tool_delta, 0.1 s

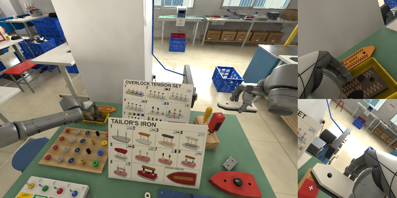R 404 411 438, 0 100 0, 14 0 99, 44, tips 14 20 134, 27 80 135, 7 81 136, -11 46 60. L -372 664 608, 5 100 2, -11 2 -99, 38, tips 14 -23 135, 26 -76 136, 7 -79 136, -11 -45 62. Base. Head 8 40. Camera 694, 0 65 76, 100 0 0

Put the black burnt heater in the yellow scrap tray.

R500500498500500500485t500531491i498485497m499485495r500500500 L500500499500500500510t499505499i499492499m499496499r500501507 B500500500
